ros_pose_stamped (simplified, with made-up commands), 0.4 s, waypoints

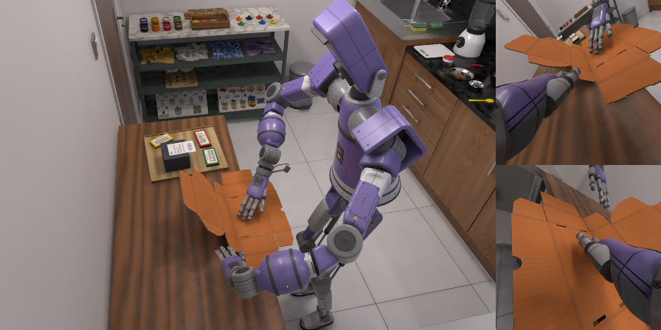R 325 -52 834, 6 6 -100, 65 75 9, 24, tips 56 104 74, 26 143 98, 5 144 112, -18 142 101. L 481 275 883, 2 -13 -99, -16 98 -13, 31, tips 55 -104 74, 27 -144 96, 4 -154 101, -17 -145 97. Base. Camera 619 964 2030, -18 -72 -67, -98 22 2
right_pose: {position: {x: 0.3251, y: -0.0516, z: 0.8337}, orientation: {x: 0.350, y: 0.936, z: 0.039, w: 0.017}}
right_gripper: {position: 0.0239}
right_thumb: {thumb_x: 0.0556, thumb_y: 0.1042, thumb_z: 0.0739}
right_index: {index_x: 0.0260, index_y: 0.1428, index_z: 0.0979}
right_middle: {middle_x: 0.0052, middle_y: 0.1435, middle_z: 0.1117}
right_ring: {ring_x: -0.0181, ring_y: 0.1417, ring_z: 0.1008}
left_pose: {position: {x: 0.4815, y: 0.2751, z: 0.8831}, orientation: {x: -0.079, y: 0.995, z: -0.065, w: 0.005}}
left_gripper: {position: 0.0305}
left_thumb: {thumb_x: 0.0554, thumb_y: -0.1037, thumb_z: 0.0743}
left_index: {index_x: 0.0271, index_y: -0.1441, index_z: 0.0959}
left_middle: {middle_x: 0.0044, middle_y: -0.1543, middle_z: 0.1014}
left_ring: {ring_x: -0.0173, ring_y: -0.1450, ring_z: 0.0973}
base: {forward: 0.0000, left: 0.0000, turn_left: 0.000}

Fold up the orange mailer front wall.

right_pose: {position: {x: 0.2971, y: -0.0772, z: 0.8576}, orientation: {x: 0.343, y: 0.938, z: 0.044, w: 0.018}}
right_gripper: {position: 0.0273}
right_thumb: {thumb_x: 0.0556, thumb_y: 0.1043, thumb_z: 0.0739}
right_index: {index_x: 0.0264, index_y: 0.1438, index_z: 0.0964}
right_middle: {middle_x: 0.0044, middle_y: 0.1511, middle_z: 0.1041}
right_ring: {ring_x: -0.0178, ring_y: 0.1442, ring_z: 0.0983}
left_pose: {position: {x: 0.4422, y: 0.3057, z: 0.9135}, orientation: {x: -0.081, y: 0.997, z: 0.000, w: -0.003}}
left_gripper: {position: 0.0303}
left_thumb: {thumb_x: 0.0560, thumb_y: -0.1040, thumb_z: 0.0740}
left_index: {index_x: 0.0269, index_y: -0.1440, index_z: 0.0961}
left_middle: {middle_x: 0.0044, middle_y: -0.1552, middle_z: 0.1006}
left_ring: {ring_x: -0.0172, ring_y: -0.1451, ring_z: 0.0972}
